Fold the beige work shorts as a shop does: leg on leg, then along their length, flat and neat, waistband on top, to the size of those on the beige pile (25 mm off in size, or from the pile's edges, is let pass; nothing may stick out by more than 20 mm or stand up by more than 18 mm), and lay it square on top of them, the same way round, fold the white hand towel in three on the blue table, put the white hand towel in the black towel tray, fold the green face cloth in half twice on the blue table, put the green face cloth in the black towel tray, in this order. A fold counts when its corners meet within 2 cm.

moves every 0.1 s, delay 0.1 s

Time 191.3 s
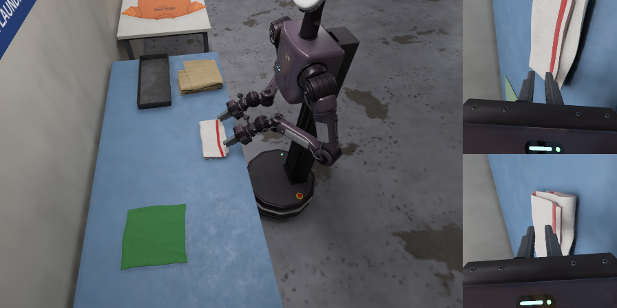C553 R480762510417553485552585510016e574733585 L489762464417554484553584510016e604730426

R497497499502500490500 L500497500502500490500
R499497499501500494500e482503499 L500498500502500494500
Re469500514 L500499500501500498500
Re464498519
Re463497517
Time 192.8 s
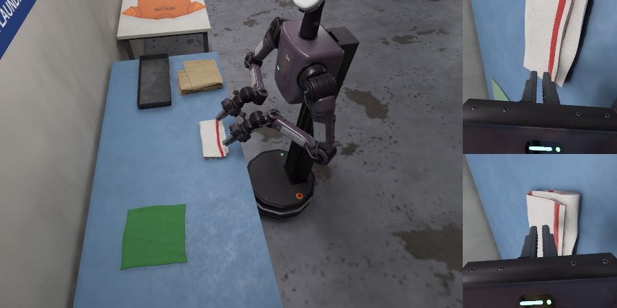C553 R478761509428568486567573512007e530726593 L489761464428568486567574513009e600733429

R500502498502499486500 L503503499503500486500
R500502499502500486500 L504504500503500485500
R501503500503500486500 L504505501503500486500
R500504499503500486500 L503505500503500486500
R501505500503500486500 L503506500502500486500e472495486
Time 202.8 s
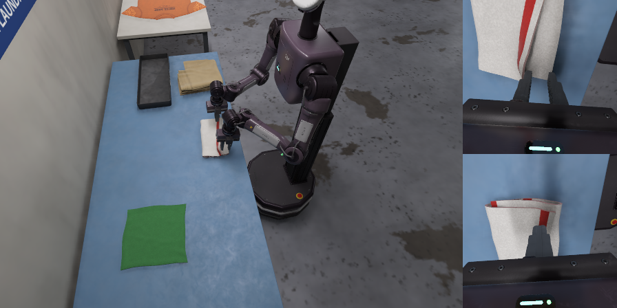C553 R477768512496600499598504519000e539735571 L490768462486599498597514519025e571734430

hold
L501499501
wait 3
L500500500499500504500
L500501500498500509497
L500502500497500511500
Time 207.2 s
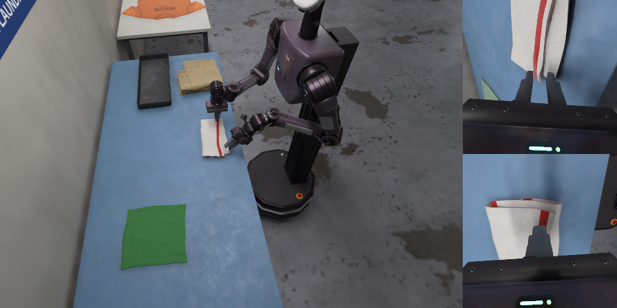C553 R477768512496600499598504519000e539735571 L492766462433573487572568514021e614732455

L499496500502500487500
L498497500502500487500
L498498501502500492500e456508484
L499499501501500497503e476503470
Le485500463
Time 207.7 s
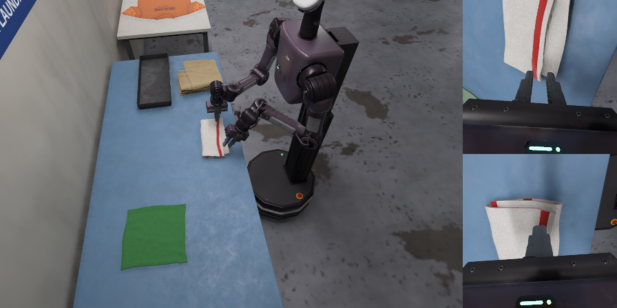C553 R477768512496600499598504519000e539735571 L491764463450586491585551516021e592738454

Le488498464
Le490496467
Le493495471
L501499500e496494475
Le499494480
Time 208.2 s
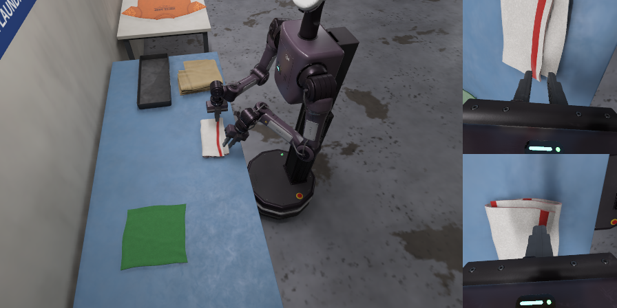C553 R477768512496600499598504519000e539735571 L491764463451587490585550516024e586736435

L501499501500500500500e500495484
L499498501501500496500e489495486
L498498501502500490504e480496490
L497499500503500487500
L498500500503500487506
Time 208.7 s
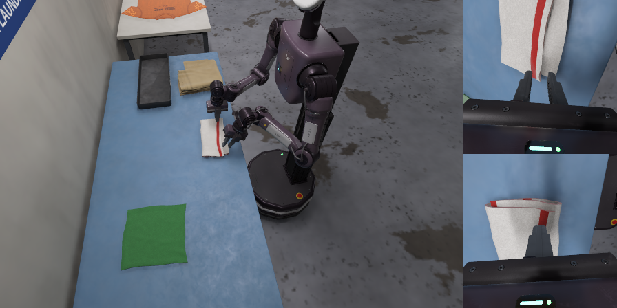C553 R478768512496600499598504519000e539735571 L491764462457590491588544517024e581733425

L499500501503500488500
L499501501502500488508
L498502501502500488500
L498503500503500489500
L499502500502500493500
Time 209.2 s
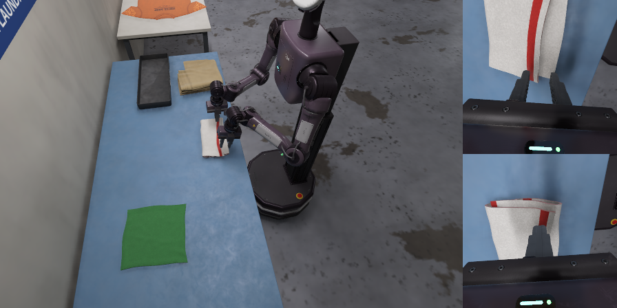C553 R478768512496600499598504519000e539735571 L489765462478597495596523519032e571733427

hold
hold
hold
L502499498499500504500
L503500496499500507500
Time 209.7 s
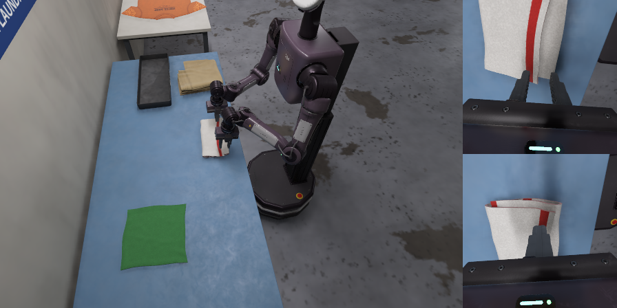C553 R478768512496600499598504519000e539735571 L489766462486599497597514519032e569733429

L505500495498500509500
L505499494498500510500
L504500494498501511500
L503501494498501512497
L503501495497500512500
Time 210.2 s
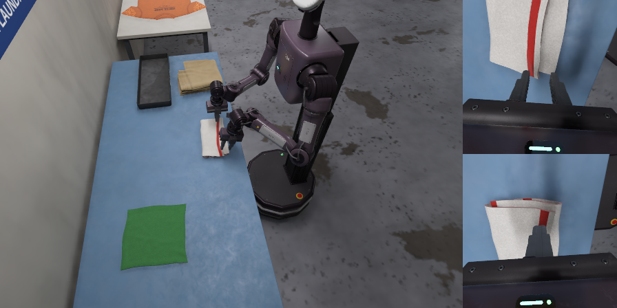C553 R478768512496600499598504519000e539735571 L490766460472596495594529518032e579734428

L502500496497500513500
L501500495497500513500
L502502494497499513500
L501503494497500513500
L501503495497500513500
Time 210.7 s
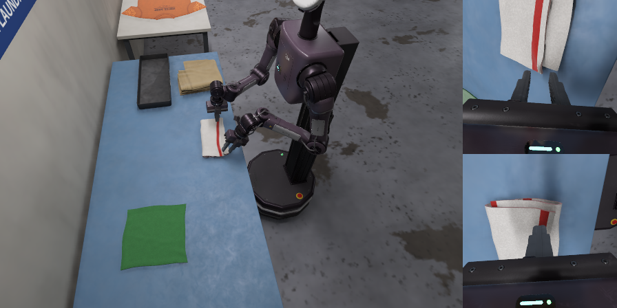C553 R478768512496600499598504519000e539735571 L491767456448585490584553516029e601736450

L500503496497500513500
L499504497498500513500
L499505499498500512497
L498506500498500511500
L496507499498500510500
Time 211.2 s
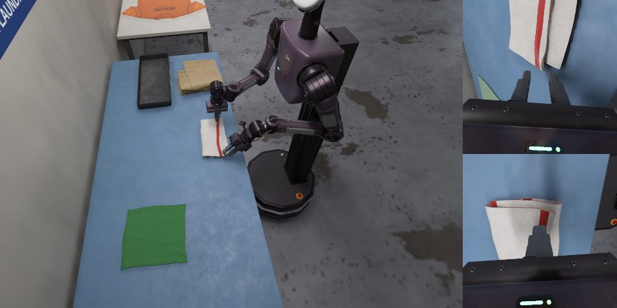C553 R477768512496600499598504519000e539735571 L491769454430570486569571513029e618729460

L496507499499500508500
L498505500500500505500
hold
hold
hold
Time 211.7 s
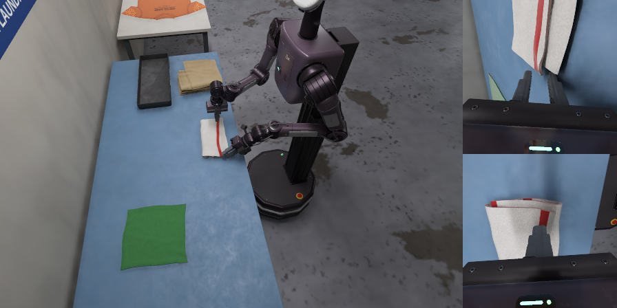C553 R477768512496600499598504519000e539735571 L489772454422561485560579512026e620728458

L501499500
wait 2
L499499500499500501500
L497499500
L496499500500501501500
L496499500500501502500
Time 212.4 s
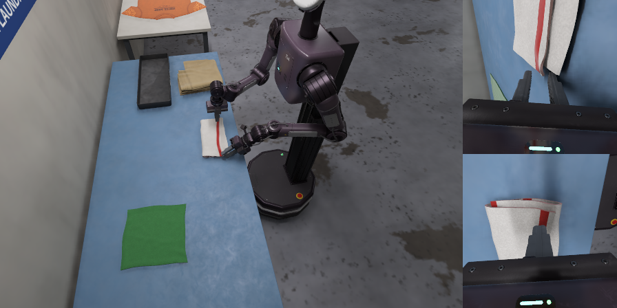C553 R478768512496600499598504519000e539735571 L488772453422561485560580511026e620728458

L495499499499500502500
L495499500499500502500
L495499500500500502500
L496500500500500502500
L497499499500500502500
